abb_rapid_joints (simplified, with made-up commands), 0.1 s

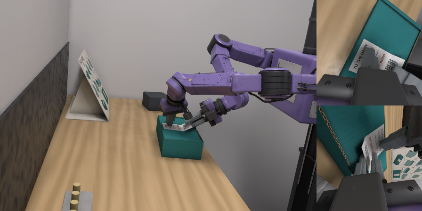R joints 103 2 61 105 -99 -104 63, 506 24 90, 78 -17 -60, 61 -3 79, 13. L joints 93 25 74 73 -37 -65 -20, 584 15 89, -2 -55 -84, -95 -25 18, 0. Torso joints 776. Base. Camera 838 1363 507, -14 -96 -25, -99 12 11
T_ROB_R: MoveAbsJ [103.5,1.9,60.7,105.2,-99.1,-103.8,63.0], v10, fine, tool0;
T_ROB_R: g_MoveTo 12.9;
T_ROB_L: MoveAbsJ [92.7,25.4,74.2,73.1,-37.2,-65.2,-19.9], v10, fine, tool0;
T_ROB_L: g_MoveTo 0.0;
Set_torso [775.9];
Set_base [0.0,0.0,0.0];

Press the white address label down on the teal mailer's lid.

T_ROB_R: MoveAbsJ [104.4,1.0,60.8,108.1,-96.4,-105.8,66.4], v150, fine, tool0;
T_ROB_R: g_MoveTo 13.3;
T_ROB_L: MoveAbsJ [92.2,25.0,74.1,72.5,-37.2,-65.3,-20.1], v40, fine, tool0;
Set_base [-0.1,0.0,0.0];
